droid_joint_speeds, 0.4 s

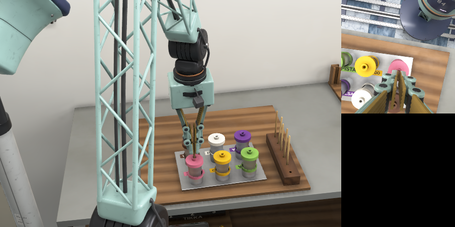R joints 5 11 140 0 29 -27, 466 -37 158, -1 0 -100, -38 93 0, 4. Torso joints 49. Base. Camera -603 -329 1047, 78 26 -57, 27 -96 -7

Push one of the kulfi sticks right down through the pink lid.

[0.00, 0.01, 0.01, 0.00, -0.01, 0.00, 1.00, 0.000, 0.000, 0.000, 0.000]
